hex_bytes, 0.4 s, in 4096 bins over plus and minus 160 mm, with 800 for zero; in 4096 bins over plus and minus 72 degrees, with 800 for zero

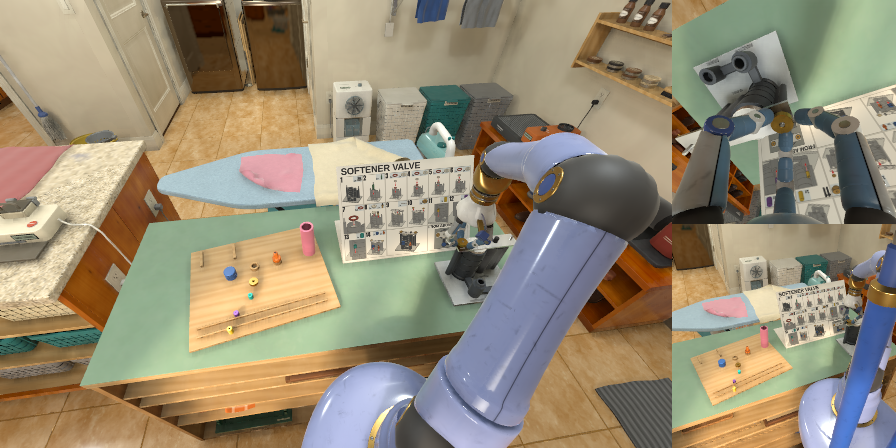R 337 589 508, 0 100 0, -74 0 67, 25, tips 0 -22 146, 19 11 145, -13 10 145. Base. Camera 750, 0 72 69, 100 0 0

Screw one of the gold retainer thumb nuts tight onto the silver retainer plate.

80580980180180428DF0280080A7F08008008007F87F17FD800800800
